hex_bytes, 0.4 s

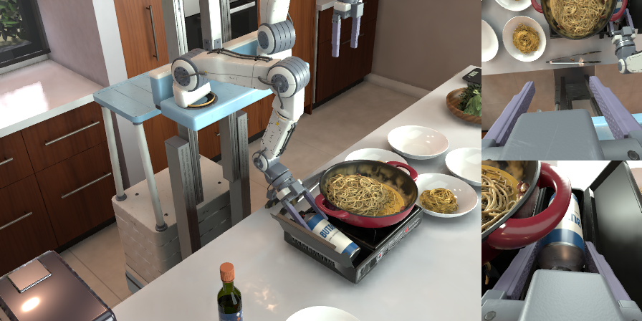R 177 977 1130, 57 59 -57, -71 0 -70, 65. L 278 542 1396, 0 100 0, -71 0 -70, 80. Camera 1081, -2 55 83, 100 4 0

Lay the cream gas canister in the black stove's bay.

7FD7F886B7F07E57E94EE800800800800800800000
